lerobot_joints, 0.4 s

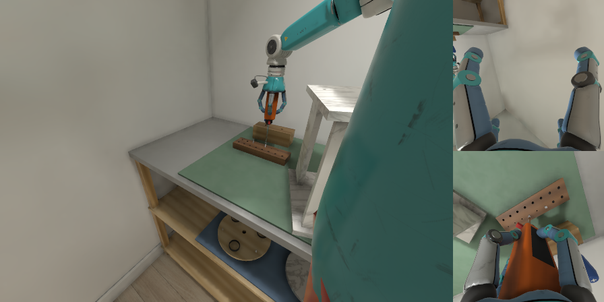R joints 47 90 -75 59 -69 67 -128, 366 -716 203, 1 -1 -100, 24 -97 1, 35, tips 0 -23 122, 26 0 122, 0 26 123, -22 0 122. L joints 8 83 -56 108 52 42 -41, 400 352 233, 74 -67 -2, 49 57 -66, 126, tips 0 86 115, 86 0 115, 0 -86 115, -86 0 115. Torso joints 621. Base. Head -55 30. Camera 128 -74 401, 50 -71 -50, -82 -58 0
{"right_j1.pos": 47.4, "right_j2.pos": 89.7, "right_j3.pos": -75.2, "right_j4.pos": 58.6, "right_j5.pos": -68.8, "right_j6.pos": 66.9, "right_j7.pos": -127.7, "right_grip.pos": 28, "right_thumb_x.pos": 0.0, "right_thumb_y.pos": -22.7, "right_thumb_z.pos": 122.2, "right_index_x.pos": 26.4, "right_index_y.pos": 0.0, "right_index_z.pos": 122.5, "right_middle_x.pos": 0.0, "right_middle_y.pos": 26.1, "right_middle_z.pos": 122.5, "right_ring_x.pos": -22.4, "right_ring_y.pos": 0.0, "right_ring_z.pos": 122.0, "left_j1.pos": 7.6, "left_j2.pos": 83.1, "left_j3.pos": -56.0, "left_j4.pos": 107.6, "left_j5.pos": 51.6, "left_j6.pos": 42.0, "left_j7.pos": -40.7, "left_grip.pos": 100, "left_thumb_x.pos": 0.0, "left_thumb_y.pos": 86.3, "left_thumb_z.pos": 114.9, "left_index_x.pos": 85.8, "left_index_y.pos": 0.0, "left_index_z.pos": 115.0, "left_middle_x.pos": 0.0, "left_middle_y.pos": -85.8, "left_middle_z.pos": 115.1, "left_ring_x.pos": -86.2, "left_ring_y.pos": 0.0, "left_ring_z.pos": 114.7, "t1.pos": 621.5, "forward.pos": 0.0, "left.pos": 0.0, "turn_left.pos": 0.0, "pan.pos": -54.8, "tilt.pos": 29.9}

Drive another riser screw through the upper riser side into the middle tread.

{"right_j1.pos": 46.5, "right_j2.pos": 88.8, "right_j3.pos": -75.3, "right_j4.pos": 57.9, "right_j5.pos": -68.7, "right_j6.pos": 65.5, "right_j7.pos": -127.8, "right_grip.pos": 17, "right_thumb_x.pos": 0.0, "right_thumb_y.pos": 14.2, "right_thumb_z.pos": 93.3, "right_index_x.pos": -22.4, "right_index_y.pos": 0.0, "right_index_z.pos": 77.5, "right_middle_x.pos": 0.0, "right_middle_y.pos": -22.2, "right_middle_z.pos": 76.3, "right_ring_x.pos": 23.3, "right_ring_y.pos": 0.0, "right_ring_z.pos": 76.3, "left_j1.pos": 7.7, "left_j2.pos": 83.1, "left_j3.pos": -56.0, "left_j4.pos": 107.7, "left_j5.pos": 51.7, "left_j6.pos": 41.8, "left_j7.pos": -40.7, "left_grip.pos": 100, "left_thumb_x.pos": 0.0, "left_thumb_y.pos": 86.2, "left_thumb_z.pos": 114.9, "left_index_x.pos": 85.5, "left_index_y.pos": 0.0, "left_index_z.pos": 115.0, "left_middle_x.pos": 0.0, "left_middle_y.pos": -86.1, "left_middle_z.pos": 115.2, "left_ring_x.pos": -86.2, "left_ring_y.pos": 0.0, "left_ring_z.pos": 115.2, "t1.pos": 621.4, "forward.pos": 0.0, "left.pos": 0.0, "turn_left.pos": 0.0, "pan.pos": -54.8, "tilt.pos": 29.9}
